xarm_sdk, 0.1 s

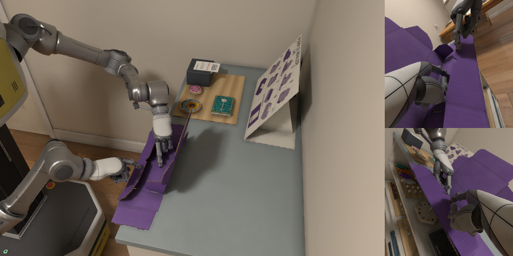R 546 -90 828, 19 15 -97, 77 59 24, 0, tips 27 86 102, 33 122 129, 6 44 70, -10 41 64. L 631 84 801, 6 -14 -99, -42 89 -15, 0, tips 27 -84 103, 30 -118 131, 6 -44 69, -10 -40 64. Base. Camera 930 -694 1689, -17 72 -68, 98 22 -1
right.set_servo_cartesian([546.2, -89.7, 827.6, 166.2, -0.1, 127.5])
right.set_gripper_position(0)
right.move_thumb(27.2, 85.6, 102.1)
right.move_index(32.8, 122.3, 129.2)
right.move_middle(5.6, 43.7, 70.2)
right.move_ring(-10.3, 40.8, 63.5)
left.set_servo_cartesian([631.0, 84.2, 800.6, -171.3, -0.1, -154.9])
left.set_gripper_position(0)
left.move_thumb(26.9, -84.4, 103.1)
left.move_index(29.8, -118.0, 131.3)
left.move_middle(5.6, -43.9, 69.5)
left.move_ring(-10.4, -40.4, 63.7)
base.move(0.0, 0.0, 0.0)

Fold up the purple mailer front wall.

right.set_servo_cartesian([551.1, -90.4, 817.7, 167.3, -0.2, 126.8])
right.move_thumb(27.1, 84.8, 102.8)
right.move_index(27.8, 123.7, 129.2)
right.move_middle(6.3, 43.5, 68.8)
left.set_servo_cartesian([628.7, 86.3, 789.5, -174.1, 0.1, -155.4])
left.move_thumb(27.0, -83.6, 103.1)
left.move_index(31.8, -97.0, 136.3)
left.move_middle(5.8, -43.8, 69.4)
left.move_ring(-10.4, -40.4, 63.8)
base.move(-0.1, -0.1, 0.0)
